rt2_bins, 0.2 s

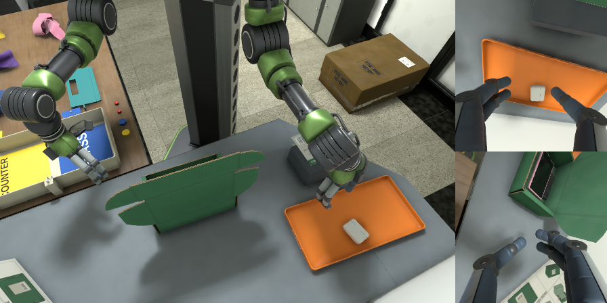R 563 -48 151, 20 63 -75, 23 71 66, 15, tips 0 -16 146, 12 16 147, -12 15 146. L 405 563 111, 13 12 -98, -73 69 -1, 64, tips 0 41 145, 12 -40 146, -12 -40 146. Base. Camera 806 386 821, -52 -17 -84, -30 95 0

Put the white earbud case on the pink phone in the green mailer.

0 128 128 128 128 128 128 224 128 128 128 128 128 128 128 128 128 140 153 118 130 128 136 125 128 128 128 128 128 128 128 128 128 128 128 128
